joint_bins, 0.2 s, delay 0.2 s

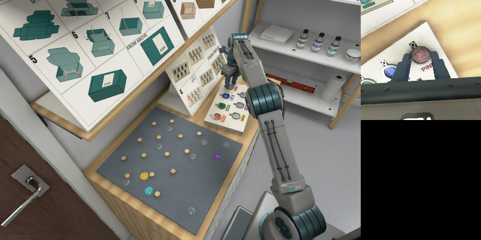R joints 33 45 -27 56 20 83 -38, 508 -454 39, 1 0 -100, -30 -95 -1, 37. Torso joints 335. Base. Camera 219 368 763, 38 -53 -76, -83 -56 -4

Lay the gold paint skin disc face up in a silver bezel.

122 122 126 135 127 128 128 86 128 128 128 128
